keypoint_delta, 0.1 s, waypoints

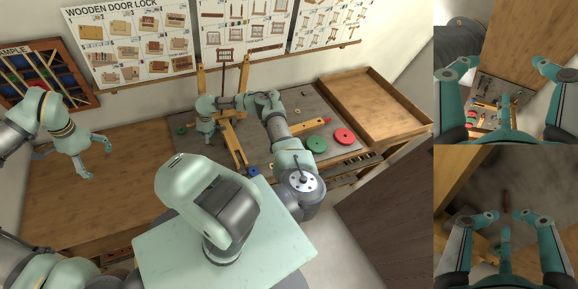R -39 901 657, 0 100 0, -80 0 -60, 28, tips 0 -22 147, 19 11 146, -19 11 147. L -396 611 355, 0 100 0, -96 0 29, 100, tips 0 58 147, 50 -29 147, -50 -29 147. Base. Camera 1780, 1 83 56, 100 -2 0

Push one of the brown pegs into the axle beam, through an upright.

R501525500502500502494500497t500500500i500501500m500500500 L500500500496500502505500499t500501500i500500500m500500500 B500501500
